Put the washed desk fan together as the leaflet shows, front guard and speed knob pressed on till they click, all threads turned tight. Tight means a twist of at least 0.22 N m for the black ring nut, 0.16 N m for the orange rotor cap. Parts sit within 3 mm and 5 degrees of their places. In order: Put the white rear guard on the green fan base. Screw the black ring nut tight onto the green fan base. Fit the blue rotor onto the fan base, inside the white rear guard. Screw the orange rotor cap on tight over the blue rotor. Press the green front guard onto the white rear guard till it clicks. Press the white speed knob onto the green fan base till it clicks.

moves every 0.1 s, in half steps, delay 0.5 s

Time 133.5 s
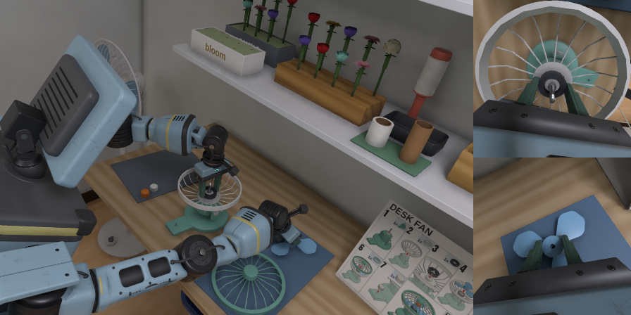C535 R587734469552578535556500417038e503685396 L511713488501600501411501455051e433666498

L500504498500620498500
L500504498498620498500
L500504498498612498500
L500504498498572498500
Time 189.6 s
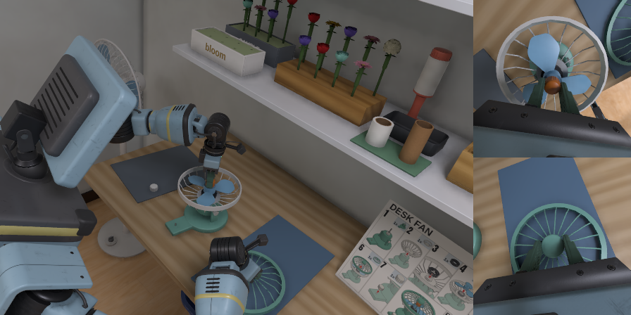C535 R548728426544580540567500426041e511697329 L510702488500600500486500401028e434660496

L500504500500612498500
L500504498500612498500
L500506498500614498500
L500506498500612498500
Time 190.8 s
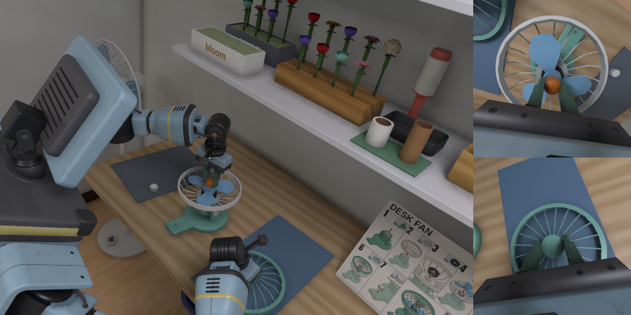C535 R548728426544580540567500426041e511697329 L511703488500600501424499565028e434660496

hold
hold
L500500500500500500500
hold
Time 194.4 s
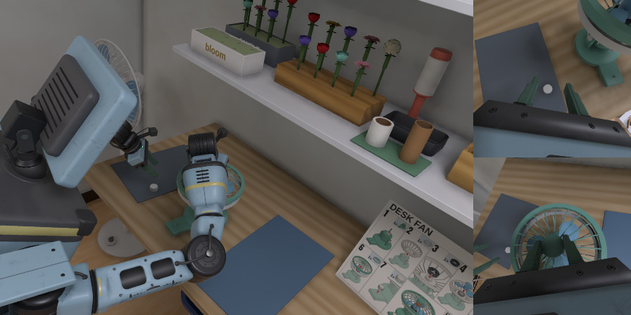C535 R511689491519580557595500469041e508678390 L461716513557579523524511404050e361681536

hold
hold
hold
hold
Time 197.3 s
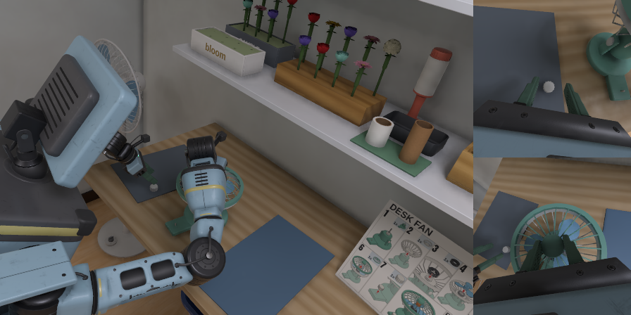C535 R511693491519580556595499469041e508680390 L460725515560577524537500407050e357685536

R500530502 L506526504
R500532502 L504514504
R500532502494500500500 L502506502
hold
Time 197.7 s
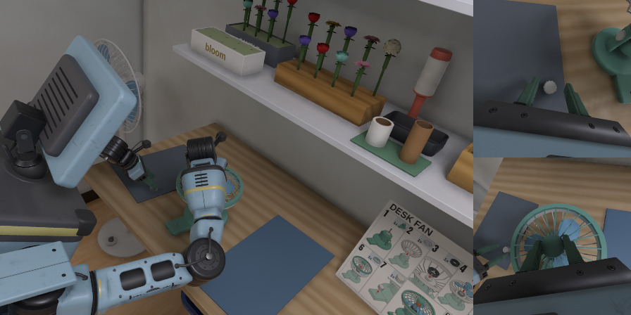C535 R511693491519580557595499469041e508680390 L462733516559577524538500407050e358689535

hold
hold
hold
hold
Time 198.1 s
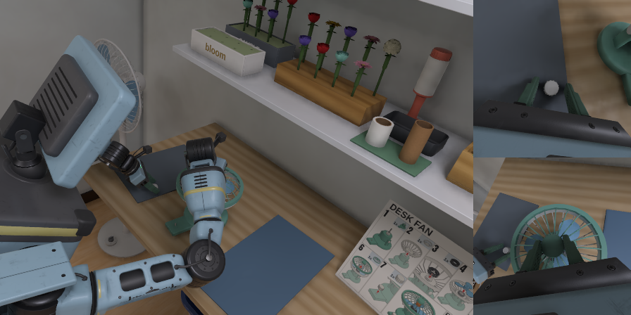C535 R511693491520579558595499468041e508681389 L462737516560577524538500407050e358690534

L504502504
hold
L502500504
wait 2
R500536502 L502502502500500500460
R500540502 L502502502500500500460
R500542502 L502502502500500500460
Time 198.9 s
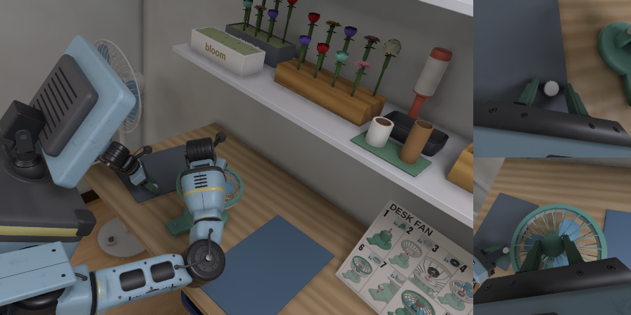C535 R511693491520579558595499468041e508681389 L463737516559577524538500407050e359691534

L502502502500500500464
R498540502
hold
hold
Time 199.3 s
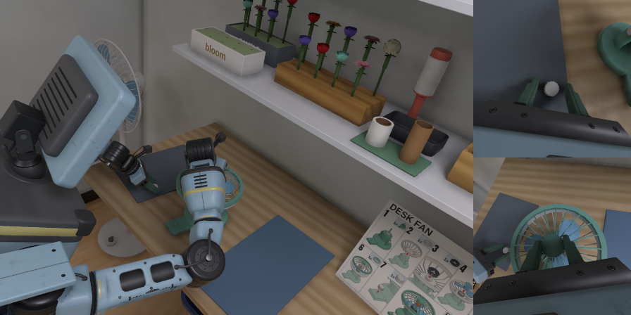C535 R511693491520579558595499468041e508681389 L462737516560576524538500407036e359690534

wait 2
R498528502
R498518502
R498506502
R498496502
R498494502
L500502502
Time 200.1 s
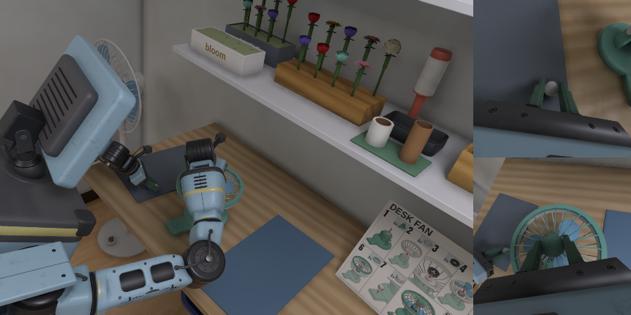C535 R511693491520579558595499468041e508681389 L463737516560576525538500407027e358691534

hold
hold
R498492500
hold
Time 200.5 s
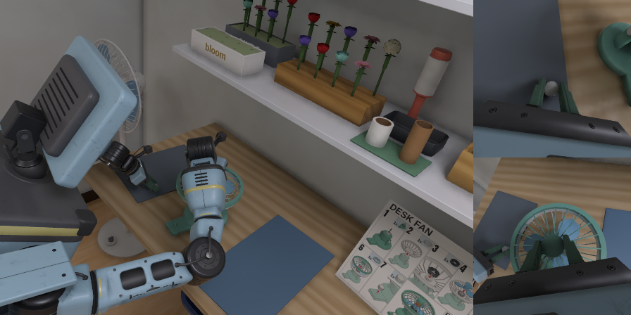C535 R511693491520581555595499468041e508680390 L463737516560576524538500407027e358691534

hold
R500500500500500500500
hold
hold
R498498500
R500500500
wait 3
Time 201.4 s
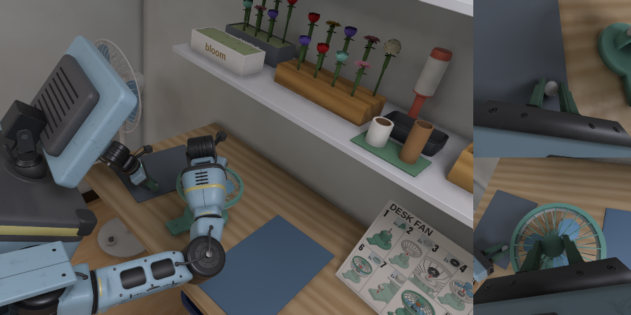C535 R511693491519581555595499469041e508680391 L463737517560576525538500407027e358690534

R500500500500500500517 L502478496
L507454487
R500502500 L523442462
R500500498 L539446435
R497478492 L551458416e596502494
R499456482502502500500 L557472405500502500500
R509454463500506500500 L556486401
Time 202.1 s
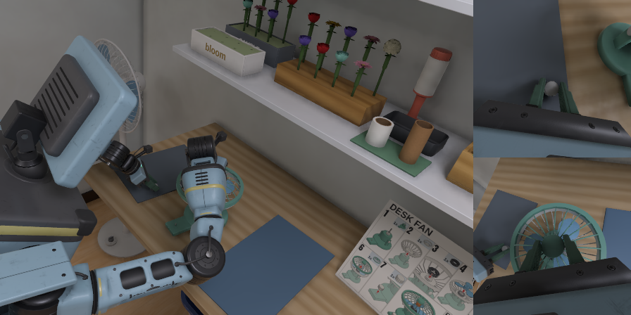C535 R511693491519581555595499469050e508680391 L463735516560577525538500407027e359690535

R523468442498510500500 L554496401
R540486423498514502500 L554504403e607514455
R551502412498518502500 L553514409e594512452
R555512409498520502500 L542526426500502500500
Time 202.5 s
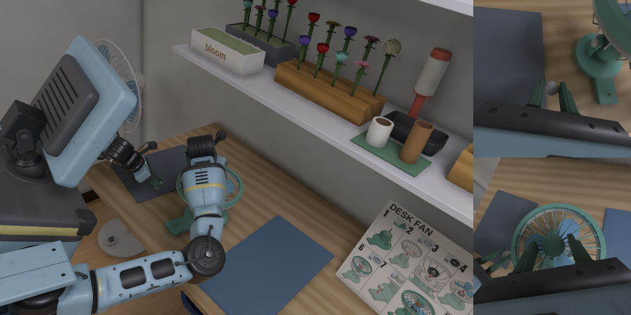C535 R510690490519581556595499468058e508677390 L471723502560576524538500407027e378690533

R555518409498522502500 L530536445
R555524411498524502500 L516536471
R557524413498526500500 L505528490
R557526413498524500500 L500516498
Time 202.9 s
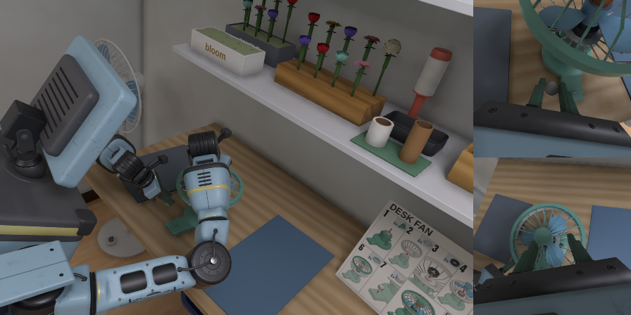C535 R516684477524581553592499461058e513677378 L482723481560576524537500407027e401693524

R557526413498522500500
R555528415498520500500
R552526422500518500500
R543524434500514500500
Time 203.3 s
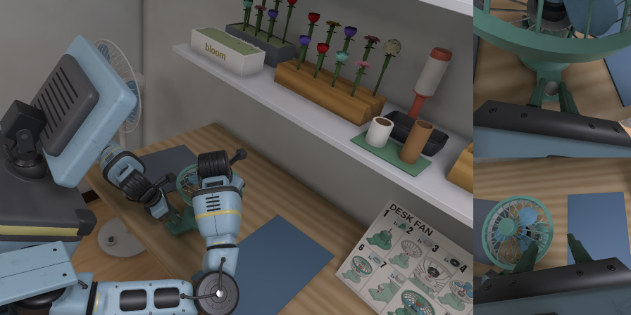C535 R528688458531582548584500446058e517681362 L488729471560576524536500407027e407698519

R534520449500508500500
R523512464500504500500
R514508477500502500500
R507504489
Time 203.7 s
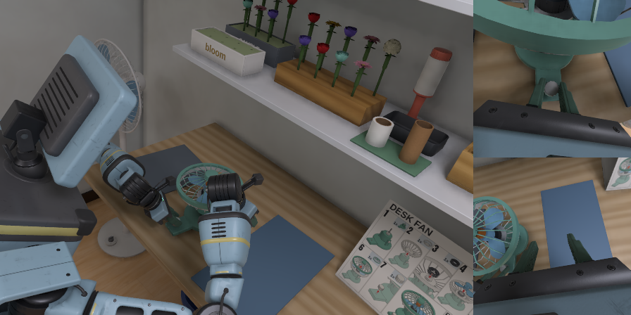C535 R539693441538582542575499434058e517683349 L488731471560576523536500407027e407698519

hold
hold
hold
hold
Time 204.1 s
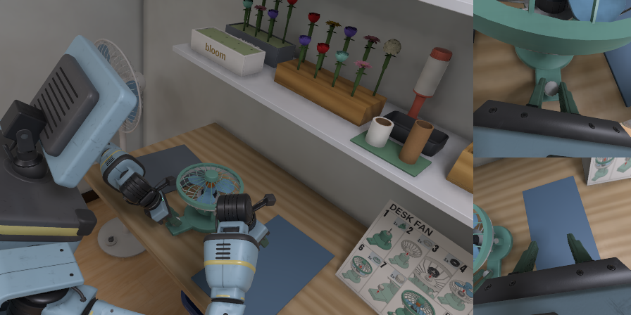C535 R547697429541582540570500429058e516685337 L488731471560576523536500407027e407698519

hold
L500500498
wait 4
L500502502
L502506504
L502508502
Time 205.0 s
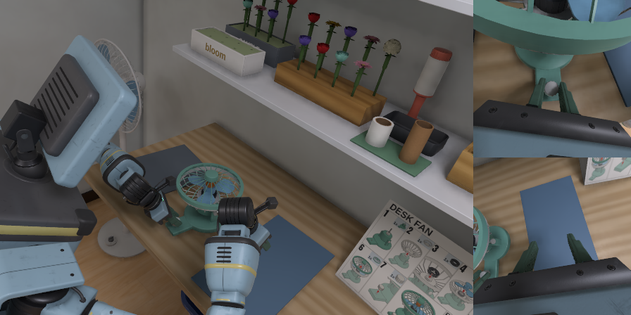C535 R547698428541582540570500429058e516685337 L488731470560576523536500407027e407698518

L500508500
L498508500
L500510500
L500510500
L500508500
L500506500
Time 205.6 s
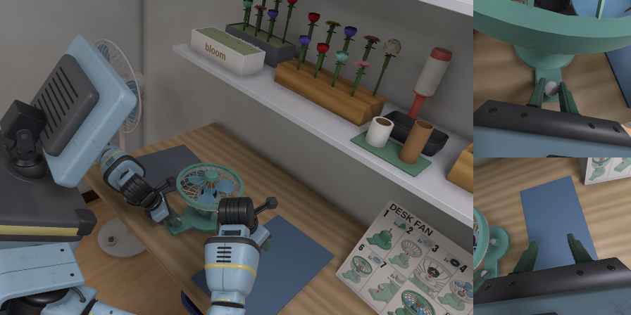C535 R547698428541582540570500429058e516685337 L488732471560576523536500407027e406699518

L500508500500500502500
L500500500500500500500
hold
hold
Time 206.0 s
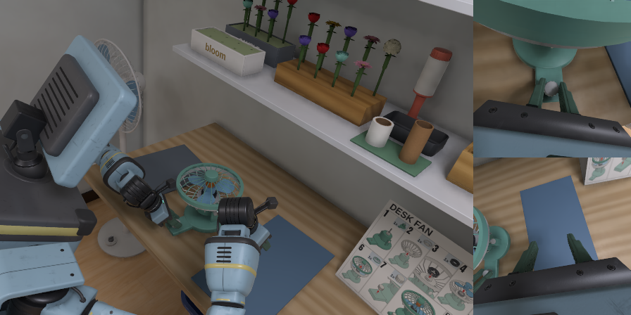C535 R547698428541582540570500429058e516685337 L488733471561576523536500407027e406700518

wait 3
L500508500500500502500
L500514500
L498520500
L498526500
hold
hold
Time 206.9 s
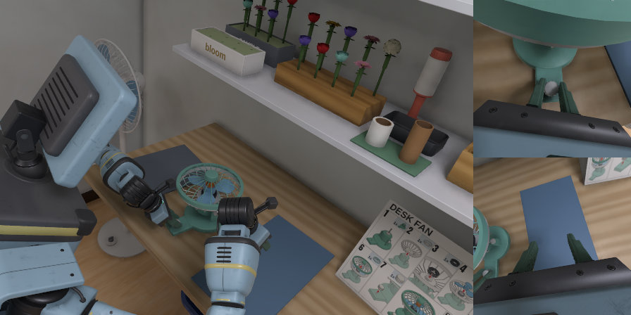C535 R547698428541582540570500429058e516685337 L488733471560576524536500407027e406700518

hold
hold
hold
L500532500
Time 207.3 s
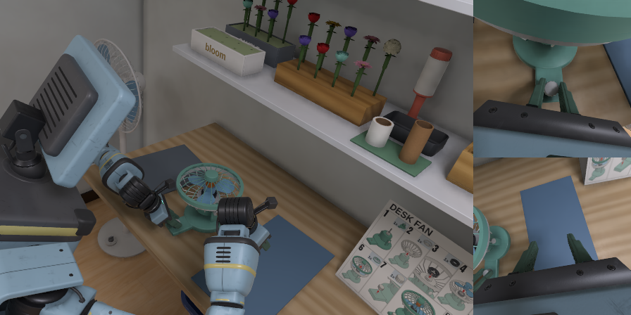C535 R547698428541582540570500429058e516685337 L488733471562575524536500407027e406700518

L500536500
hold
hold
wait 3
L500526500
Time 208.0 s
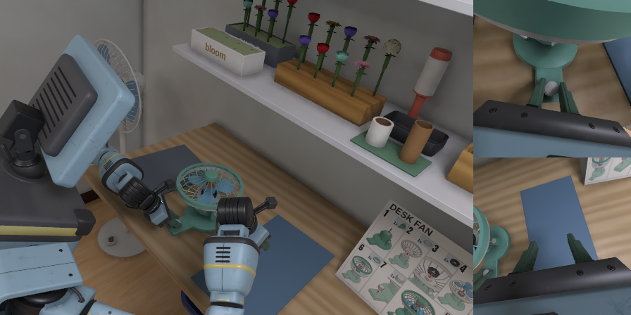C535 R547697428541582540570500429058e516685337 L488734471562575524537500407027e406701518

L500516500
L500506498
L500498498
L500496498
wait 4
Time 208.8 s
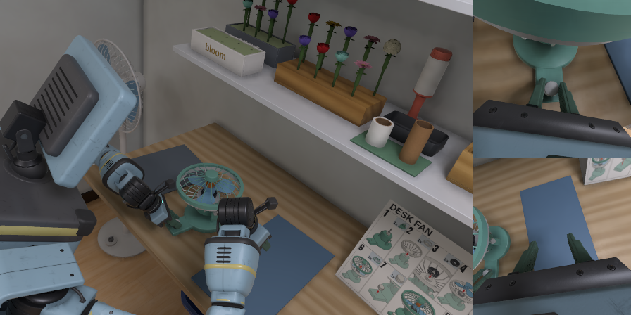C535 R547698428541582540570500429058e516685337 L488734471561576524537500407027e406700518

L500500500
hold
hold
hold
L500500500
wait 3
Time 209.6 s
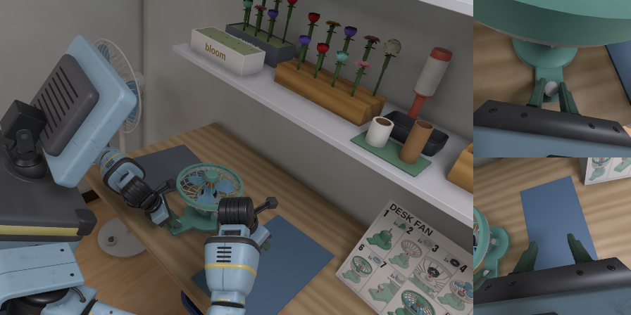C535 R547698428541582540570500429058e516685337 L488734471560576524536500407027e406700518

L500500500500500500515
hold
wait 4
L496498498
L479488492
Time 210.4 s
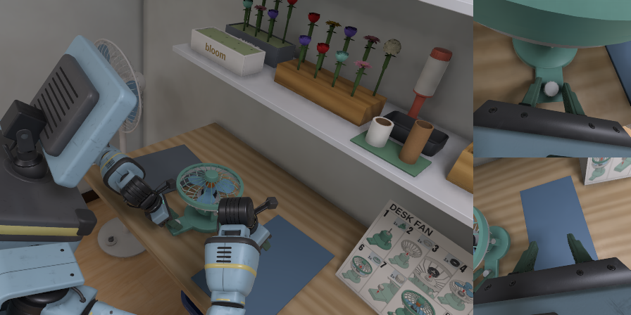C535 R547698428541582540570500429058e516685337 L488734471560576524536500407042e406700518

L463476485
L446468478
L440466475
L444470476e498488506
L454476482e505476508
L467482487e507474507
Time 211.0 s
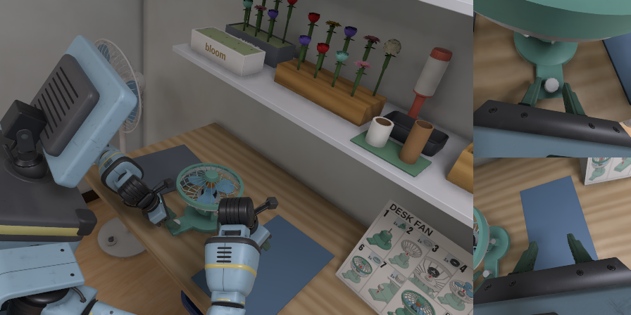C535 R547698428541582540570500429058e516685337 L484731469560576524536500407042e405700519

L479488492e506478504
hold
hold
L500502500
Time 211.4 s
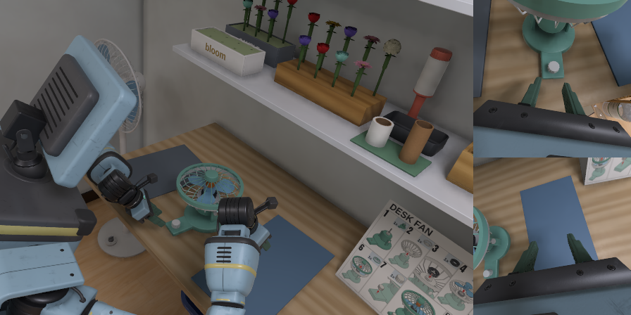C535 R547698428541582540570500429058e516685337 L472725465560576524536500407042e405697520

hold
hold
hold
hold
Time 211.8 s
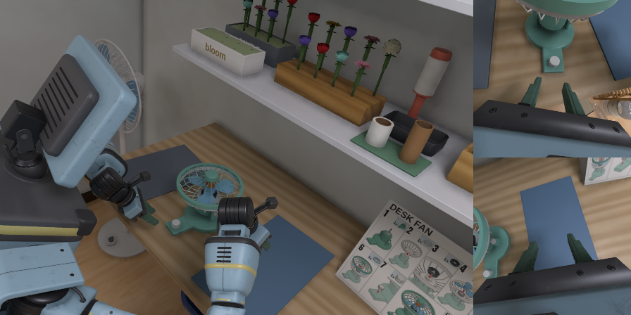C535 R547698428541582540570500429058e516685337 L470723464560576524537500407042e405694521

hold
hold
hold
hold
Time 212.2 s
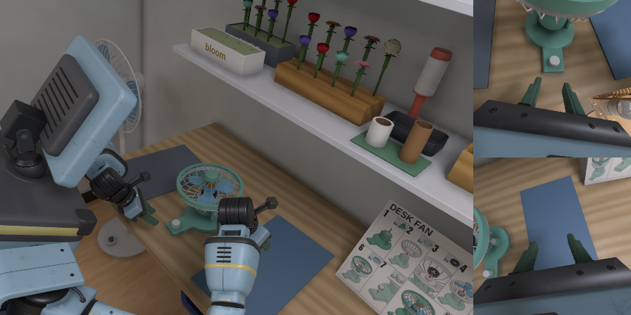C535 R547698428541582540570500429058e516685337 L470723464560576524536500407042e405694521

hold
hold
hold
hold
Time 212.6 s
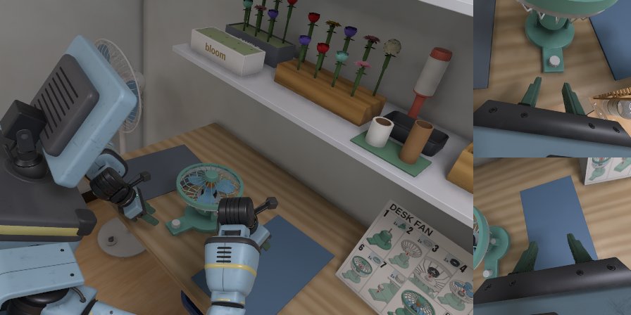C535 R547698428541582540570500429058e516685337 L470723464560576524536500407042e405694521

done
